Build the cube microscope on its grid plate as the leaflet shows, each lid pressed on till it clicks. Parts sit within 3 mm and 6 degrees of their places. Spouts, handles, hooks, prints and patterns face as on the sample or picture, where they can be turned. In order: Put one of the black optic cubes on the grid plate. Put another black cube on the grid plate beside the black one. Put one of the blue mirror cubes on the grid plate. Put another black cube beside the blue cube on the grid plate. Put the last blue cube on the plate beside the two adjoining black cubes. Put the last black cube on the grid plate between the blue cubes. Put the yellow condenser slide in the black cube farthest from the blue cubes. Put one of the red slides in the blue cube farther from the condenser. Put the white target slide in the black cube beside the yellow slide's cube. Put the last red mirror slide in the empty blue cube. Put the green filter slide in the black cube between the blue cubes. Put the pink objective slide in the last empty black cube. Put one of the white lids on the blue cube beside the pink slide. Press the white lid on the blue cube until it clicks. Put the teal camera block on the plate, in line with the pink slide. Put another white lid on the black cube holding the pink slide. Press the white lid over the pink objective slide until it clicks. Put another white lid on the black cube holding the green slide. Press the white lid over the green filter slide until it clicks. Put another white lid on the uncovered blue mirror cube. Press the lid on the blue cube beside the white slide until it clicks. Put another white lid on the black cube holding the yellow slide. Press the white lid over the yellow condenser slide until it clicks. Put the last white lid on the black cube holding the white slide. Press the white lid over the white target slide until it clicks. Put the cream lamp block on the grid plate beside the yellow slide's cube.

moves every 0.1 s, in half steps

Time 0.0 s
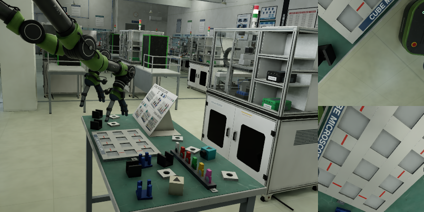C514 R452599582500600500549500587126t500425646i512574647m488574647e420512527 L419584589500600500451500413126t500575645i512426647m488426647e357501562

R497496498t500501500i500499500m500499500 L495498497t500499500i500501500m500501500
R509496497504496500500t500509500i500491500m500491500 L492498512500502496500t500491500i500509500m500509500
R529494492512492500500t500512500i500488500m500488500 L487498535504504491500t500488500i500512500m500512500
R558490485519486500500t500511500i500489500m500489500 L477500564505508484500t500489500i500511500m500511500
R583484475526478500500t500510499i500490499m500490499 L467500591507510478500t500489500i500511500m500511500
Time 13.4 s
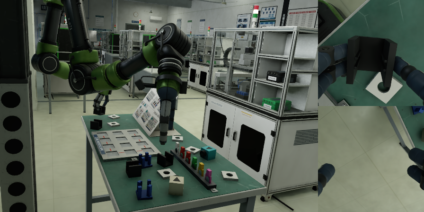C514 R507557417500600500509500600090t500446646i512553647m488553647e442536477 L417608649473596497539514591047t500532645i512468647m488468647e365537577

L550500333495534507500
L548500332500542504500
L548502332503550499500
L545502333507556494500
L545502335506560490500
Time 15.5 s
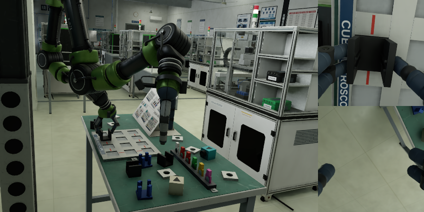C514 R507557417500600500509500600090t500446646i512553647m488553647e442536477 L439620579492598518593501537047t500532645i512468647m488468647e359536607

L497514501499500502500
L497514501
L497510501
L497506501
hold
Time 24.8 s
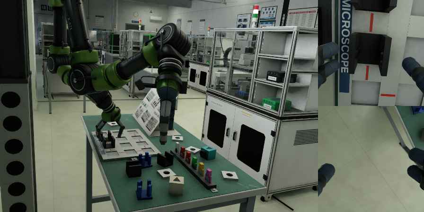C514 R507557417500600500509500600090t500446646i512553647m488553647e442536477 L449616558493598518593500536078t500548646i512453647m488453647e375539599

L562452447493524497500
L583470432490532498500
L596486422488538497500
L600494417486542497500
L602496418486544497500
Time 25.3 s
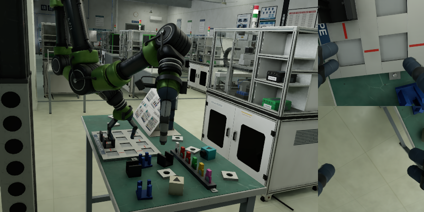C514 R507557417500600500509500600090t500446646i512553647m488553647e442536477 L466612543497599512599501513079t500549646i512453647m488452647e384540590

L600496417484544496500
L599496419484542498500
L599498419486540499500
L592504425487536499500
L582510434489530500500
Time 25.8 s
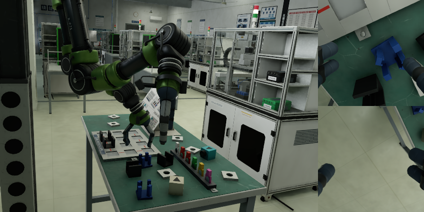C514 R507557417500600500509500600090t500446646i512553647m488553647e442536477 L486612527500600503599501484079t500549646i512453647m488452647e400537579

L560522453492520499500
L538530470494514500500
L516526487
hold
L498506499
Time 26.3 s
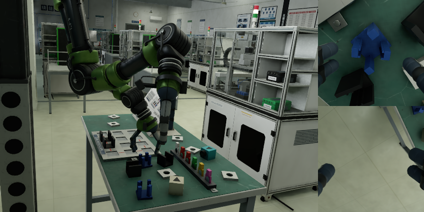C514 R507557417500600500509500600090t500446646i512553647m488553647e442537477 L493617522500600500597500476079t500549646i512453647m488452647e409533573

hold
hold
hold
L498510499t500495500i500504500m500504500
L497522501
L497530501t500495500i500505500m500505500
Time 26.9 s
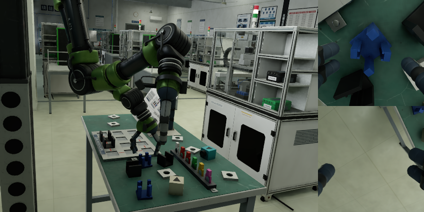C514 R507557417500600500509500600090t500446646i512553647m488553647e442536477 L493618521500600500597500476074t500545646i512455647m488455647e409533573

L497532503t500495500i500505500m500505500
L497528501t500495500i500505500m500505500
L497522501t500495500i500505500m500505500
Lt500495500i500505500m500505500
L497506501t500495500i500505500m500505500
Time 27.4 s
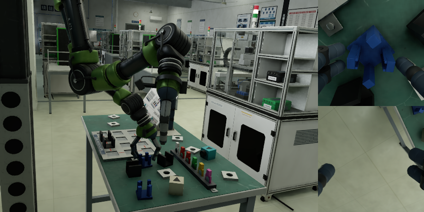C514 R507557417500600500509500600090t500446646i512553647m488553647e442537477 L493624521500600500597500476060t500539646i512462647m488461647e412532571

Lt500495500i500505500m500505500
Lt500495500i500505500m500505500
Lt500495500i500505500m500505500
L497498501t500498500i500505500m500505500
Li500501500m500501500
Lt500495499i500503499m500503499
Lt500492498i500505499m500504499
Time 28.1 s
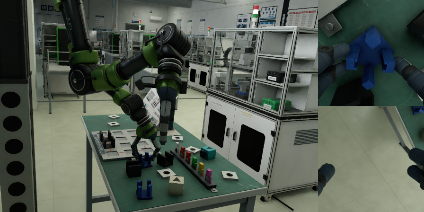C514 R507557417500600500509500600090t500446646i512553647m488553647e442537477 L493624521500600500597500476050t500534646i512467647m488467647e412532571

hold
Li500506499m500505499
L497496501i500507499
L497480503498494499500
L497462507499484497500
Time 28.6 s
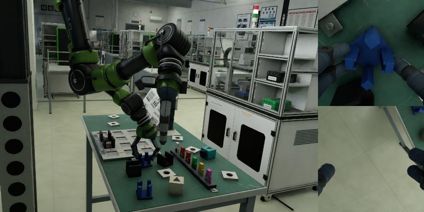C514 R507557417500600500509500600090t500446646i512553647m488553647e442537477 L493624521500600500597500477048t500532645i512467647m488468647e411532571

L499446523501464498500
L501440541500444500500
L501448556500428500500
L504460566500420500500
L502476570500416500500
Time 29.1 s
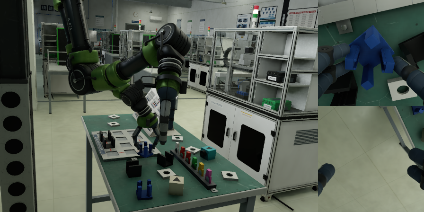C514 R507557417500600500509500600090t500446646i512553647m488553647e442537477 L493614529500600499599500514048t500532645i512467647m488468647e407534575

L504484571502416501500
L502490570503416499500
L502492570503416499500
L503498574503416499500
L502502576500416500500
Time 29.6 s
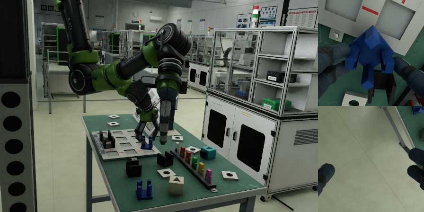C514 R507557417500600500509500600090t500446646i512553647m488553647e442536477 L494612543500600500574500567048t500532645i512467647m488468647e409534575

L503514572500424500500
L502526565500434500500
L501532546502454501500
L499532525502474501500
L498522510
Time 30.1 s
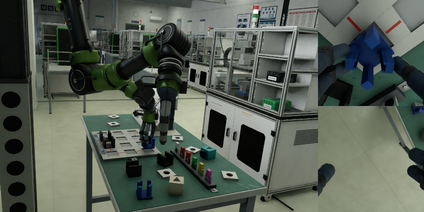C514 R507557417500600500509500600090t500446646i512553647m488553647e442537477 L495617555500600500541500591048t500532645i512467647m488468647e415532575

hold
hold
hold
hold
L499504502498498499500
L501510503497498501500
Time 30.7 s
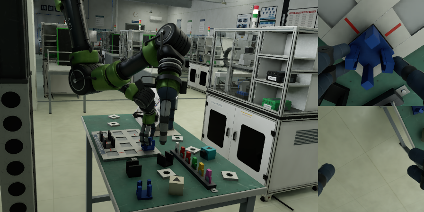C514 R507557417500600500509500600090t500446646i512553647m488553647e442537477 L495619555500600500539500592048t500532645i512467647m488468647e416531575

L501512503
L499512502
L497512501
L497514503
L497510501
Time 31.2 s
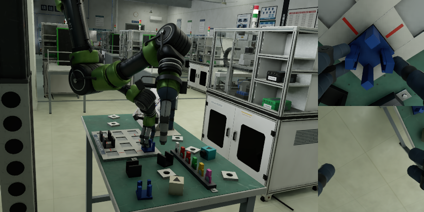C514 R507557417500600500509500600090t500446646i512553647m488553647e442537477 L495622555499600499539501592048t500532645i512467647m488468647e418530575

L497506501
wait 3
Lt500497500i500503500m500502500
L497498501t500499500i500500501m500500501
Lt500501500i500498500m500498500
Lt500503500i500497500m500497500
Lt500504500i500496500m500496500
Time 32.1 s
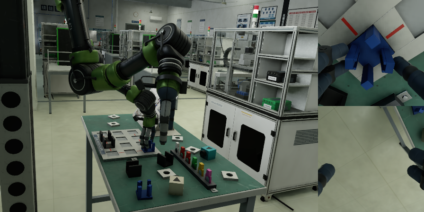C514 R507557417500600500509500600090t500446646i512553647m488553647e442537477 L496622555499600499539501592053t500535645i512464647m488466647e418530574

L497496501t500508500i500493500m500492500
L497480501t500512500i500490500m500488500
L501462498499502497500i500492499
L509446484497508492500
L519440469493518486500
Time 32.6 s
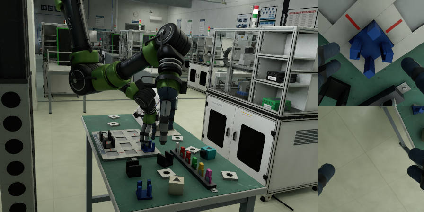C514 R507557417500600500509500600090t500446646i512553647m488553647e442537477 L497616554502600498541501591075t500547645i512454647m488454647e416531575

L532452452490526481500i500499500
L538468442488532476500
L543484435484534474500
L543492435483534474500
L543496435482534475500
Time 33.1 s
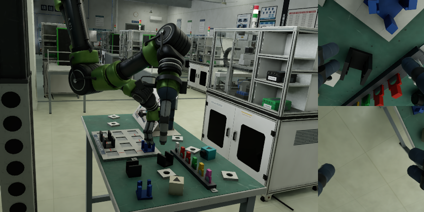C514 R507557417500600500509500600090t500446646i512553647m488553647e442536477 L505611542516598487560501580076t500547645i512454647m488454647e413532575

L542500437480534475500
L543506435479534477500
L542512437480532479500
L535524450485524483500
L522532468487516488500
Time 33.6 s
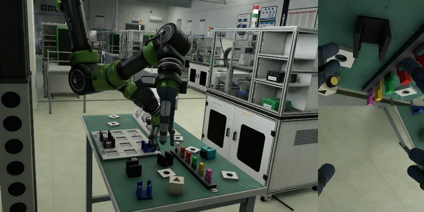C514 R507557417500600500509500600090t500446646i512553647m488553647e442536477 L514614529525592471575500566076t500547645i512454647m488454647e416531573

L511526483492510493500
L502516494
hold
hold
hold
hold
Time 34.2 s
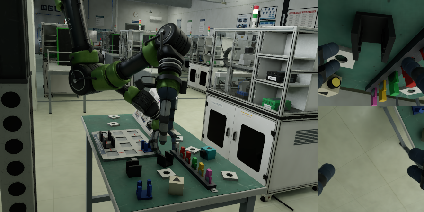C514 R507557417500600500509500600090t500446646i512553647m488553647e442537477 L515617528526591468578500563076t500547645i512454647m488454647e418530572

L497510501t500495500i500505500m500505500
L497522501
L497530501502500501500t500495500i500505500m500505500
L497532501t500495500i500505500m500505500
L497528501t500495500i500505500m500505500
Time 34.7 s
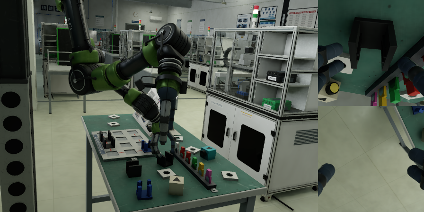C514 R507557417500600500509500600090t500446646i512553647m488553647e442537477 L515621528526591469578500563065t500542645i512459647m488459647e421528571

L497520503t500495500i500505500m500505500
L495512502t500495500i500505500m500505500
Lt500495500i500505500m500505500
Lt500495500i500505500m500505500
L497498501t500495500i500505500m500505500
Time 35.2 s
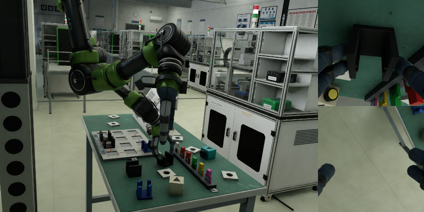C514 R507557417500600500509500600090t500446646i512553647m488553647e442537477 L515624528526591469578500563051t500534645i512466647m488466647e423526569

Lt500501500i500505500m500505500
Lt500499500i500501500m500501500
Lt500494499i500504499m500504499
L497494501t500487497i500507498m500507498
L497476501t500485497i500509498m500510498
L495454507500502500500
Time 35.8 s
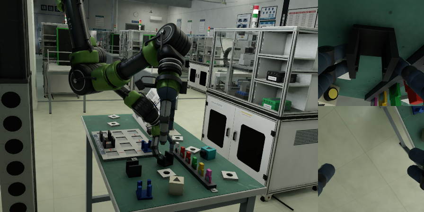C514 R507557417500600500509500600090t500446646i512553647m488553647e442537477 L515623528526591469578500563047t500532645i512468646m488468647e422527570

L487430523500506500500i500511498m500511498
L472414543498510499500
L454414572498514499500
L440426597500518500500
L431446614500520500500
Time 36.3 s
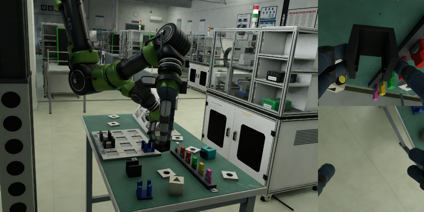C514 R507557417500600500509500600090t500446646i512553647m488553647e442537477 L510609537523591467582500558047t500532645i512468646m488468647e406536581

L427464624500522500500
L425480627500522500500
L423494627500522500500
L425512623500520500500
L430530616501518498500
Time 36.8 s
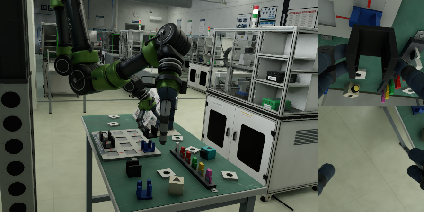C514 R507557417500600500509500600090t500446646i512553647m488553647e442536477 L495605562518591464589501545047t500532645i512468646m488468647e385540592

L443550594501516498500
L459562570501512498500
L475562540
L487554521500504500500
L493534508
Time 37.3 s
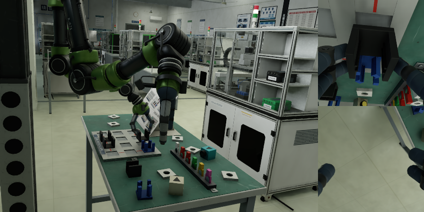C514 R507557417500600500509500600090t500446646i512553647m488553647e442536477 L487616576515591462593500538047t500532645i512468646m488468647e380540593

hold
L497504501
hold
hold
hold
L499504502
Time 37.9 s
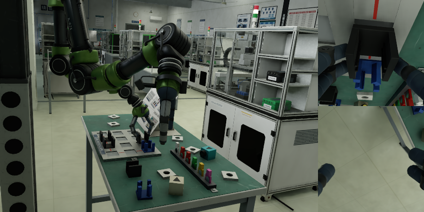C514 R507557417500600500509500600090t500446646i512553647m488553647e442536477 L487618576515591462593500537047t500532645i512468646m488468647e380540593

L499510502498500499500
L499512502
L497512501
L497514501
L497514501
